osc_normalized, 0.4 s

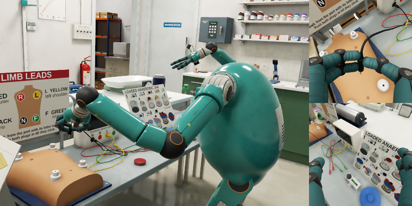R 389 -236 418, 70 51 -50, 59 -81 0, 126, tips 0 -75 146, 12 74 147, -12 74 147. L 480 546 219, 65 -37 -66, -66 -70 -26, 4, tips 0 12 130, 12 -8 130, -12 -10 131. Base. Camera -239 1319 558, 43 -88 -21, -89 -45 6

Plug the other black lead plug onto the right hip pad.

[0.000, 0.000, 0.000, 0.000, 0.000, 0.000, -1.00, 0.000, 0.000, 0.000, 0.000, 0.000, 0.000, 0.000, 0.000, 0.000, -0.120, 0.314, 0.044, -0.338, -0.208, 0.215, 1.00, 0.000, 0.000, 0.000, 0.000, 0.000, 0.000, 0.000, 0.000, 0.000, 0.000, 0.000, 0.000]
